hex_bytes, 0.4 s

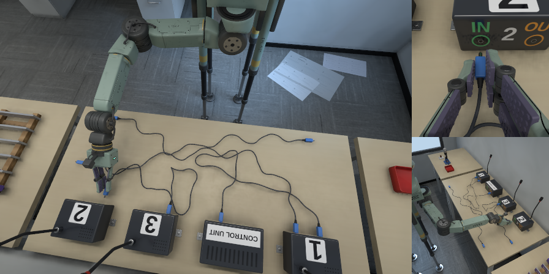R -389 693 87, -11 63 -77, -99 0 15, 13. Base. Camera 1495, -2 93 38, 100 2 0

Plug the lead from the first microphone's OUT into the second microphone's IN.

82E806838800800800FFF800800800
